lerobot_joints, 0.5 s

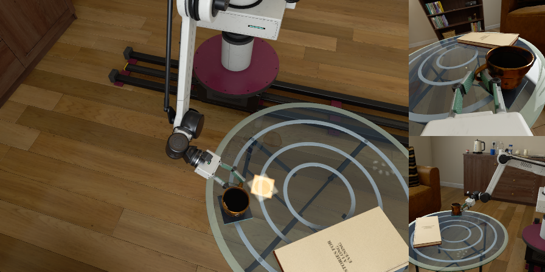R joints 4 80 157 74 84 92, 770 188 59, 17 95 -28, 98 -18 0, 16. Torso joints 60. Base. Camera 1132 196 954, -49 -17 -86, -29 96 -3
{"j1.pos": 3.9, "j2.pos": 80.4, "j3.pos": 157.4, "j4.pos": 73.8, "j5.pos": 83.9, "j6.pos": 91.6, "grip.pos": 12, "t1.pos": 60.2, "forward.pos": 0.0, "left.pos": 0.0, "turn_left.pos": 0.0}

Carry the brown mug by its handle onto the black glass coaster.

{"j1.pos": 3.9, "j2.pos": 80.3, "j3.pos": 157.7, "j4.pos": 73.7, "j5.pos": 83.4, "j6.pos": 91.8, "grip.pos": 24, "t1.pos": 60.2, "forward.pos": 0.0, "left.pos": 0.2, "turn_left.pos": 0.0}
